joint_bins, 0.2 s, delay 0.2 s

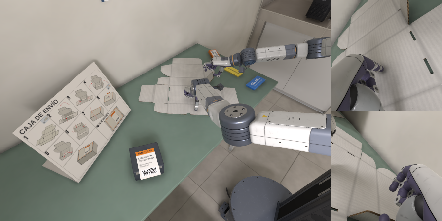R joints 26 50 -45 92 23 -22 34, 627 -271 69, 41 12 -90, 87 26 43, 25, tips 16 20 105, 16 77 108, 6 44 74, -10 40 66, -21 39 59. L joints 66 5 -96 53 76 -33 -3, 626 -79 12, 0 0 -100, -60 80 0, 73, tips 15 13 123, 14 -107 123, 6 -44 74, -10 -40 66, -21 -39 60. Torso joints 812. Base. Camera 376 631 764, 34 -57 -75, -86 -51 0

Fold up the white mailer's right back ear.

153 119 107 109 153 115 114 79 128 126 129 128 128 128 128 128 128 128 128 128 128 128 128 129 129 127 131 125 128 132 154 128 128 128 129 129 129 128 128 128 128 128 128 128 128 128 128 128 128 128
